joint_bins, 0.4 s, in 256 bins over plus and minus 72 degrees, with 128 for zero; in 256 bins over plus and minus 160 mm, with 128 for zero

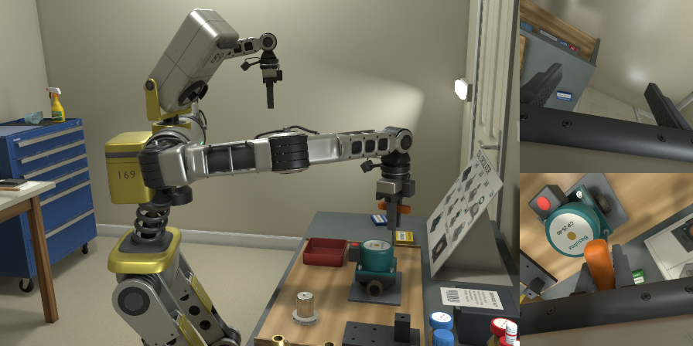R joints 98 18 -102 50 -78 87 -112, 595 -165 169, 0 0 -100, 61 79 0, 17. L joints 12 132 -1 93 133 -99 2, 311 448 404, 0 0 -100, 0 100 0, 110. Torso joints 400. Base. Camera 288 -1325 615, -1 97 -25, 100 0 -4

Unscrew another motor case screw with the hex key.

127 127 130 127 127 129 46 0 128 128 128 128 128 128 128 255 128 128 128 128
